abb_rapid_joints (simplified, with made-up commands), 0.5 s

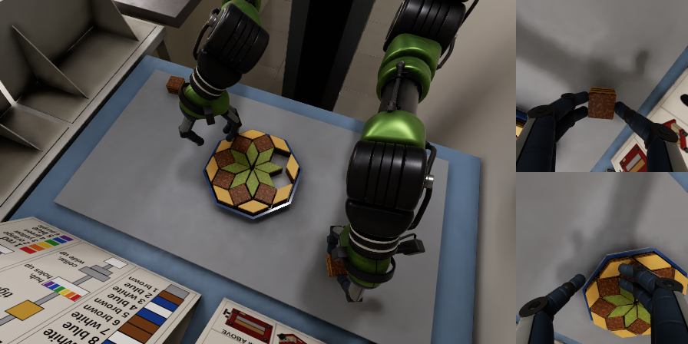R joints -24 7 103 -38 -94 -115, 512 -104 84, 0 0 -100, -66 75 0, 46, tips 0 -32 145, 12 31 146, -12 31 146. L joints -3 22 81 -18 -67 -151, 666 227 80, 0 0 -100, 91 41 0, 34, tips 0 25 145, 12 -26 147, -12 -26 146. Torso joints 735. Base. Camera 783 116 587, -41 -17 -90, -39 92 0
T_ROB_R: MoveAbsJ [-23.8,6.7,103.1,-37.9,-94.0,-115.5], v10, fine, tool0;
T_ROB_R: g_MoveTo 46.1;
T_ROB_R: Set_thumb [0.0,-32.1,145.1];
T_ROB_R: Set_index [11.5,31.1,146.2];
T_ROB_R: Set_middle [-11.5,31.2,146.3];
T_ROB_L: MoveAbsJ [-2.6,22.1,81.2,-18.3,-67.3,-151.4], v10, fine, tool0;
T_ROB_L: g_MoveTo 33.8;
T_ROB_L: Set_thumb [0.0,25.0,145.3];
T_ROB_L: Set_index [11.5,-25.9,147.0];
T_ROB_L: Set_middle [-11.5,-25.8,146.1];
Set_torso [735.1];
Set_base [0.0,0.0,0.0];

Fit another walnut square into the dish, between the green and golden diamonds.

T_ROB_R: MoveAbsJ [-11.8,-6.9,118.5,-39.5,-98.5,-113.6], v300, fine, tool0;
T_ROB_R: g_MoveTo 46.5;
T_ROB_R: Set_thumb [0.0,-32.0,145.1];
T_ROB_R: Set_index [11.5,30.7,146.1];
T_ROB_L: MoveAbsJ [-12.6,10.5,99.2,-18.4,-73.8,-152.4], v300, fine, tool0;
T_ROB_L: g_MoveTo 18.8;
T_ROB_L: Set_thumb [0.0,22.0,144.8];
T_ROB_L: Set_index [11.5,-23.7,146.3];
T_ROB_L: Set_middle [-11.5,-24.1,145.6];
Set_base [0.0,0.1,0.0];
